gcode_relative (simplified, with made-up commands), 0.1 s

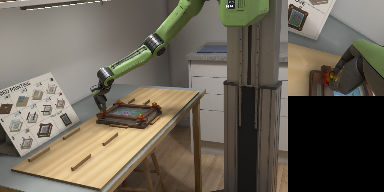R 352 -606 80, -13 5 -99, -35 -94 0, 8, tips 13 30 124, 16 62 125, 7 44 63, -10 43 56. Base. Camera 1536 530 648, -77 -56 -30, -57 82 -7

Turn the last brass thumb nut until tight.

G91 G1 X-0.3 Y0.5 Z0.1 A-1.8 B-2.8 C-8.9 S0.0
